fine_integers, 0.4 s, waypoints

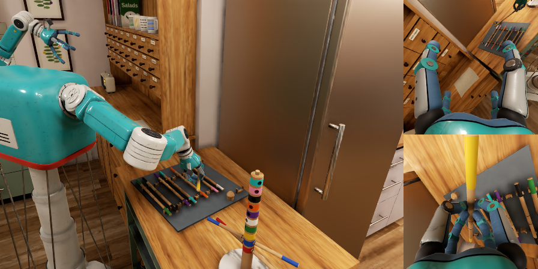R 238 -583 1011, 27 -29 -92, 31 93 -20, 13, tips 0 -13 123, 14 0 123, 0 13 123, -13 0 122. L 360 146 1455, 43 -72 -55, -80 -59 14, 126, tips 0 73 123, 73 0 123, 0 -73 123, -73 0 123. Base. Camera -629 -966 1628, 84 36 -41, 40 -91 2
23768,-58324,101134,4049,27688,-3616,1278,0,-1276,12278,1400,0,12281,0,1342,12262,-1264,0,12238,35953,14564,145493,21566,-9865,10599,12610,0,7273,12311,7281,0,12308,0,-7280,12308,-7280,0,12308,0,0,0

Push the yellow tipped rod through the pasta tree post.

16891,-59133,102799,12166,24972,-2806,0,0,413,11279,-1050,0,10724,100,-1056,10571,991,0,10700,35966,14570,145496,21567,-9863,10613,12610,0,7274,12311,7282,0,12307,0,-7282,12307,-7282,0,12307,26,-1,1
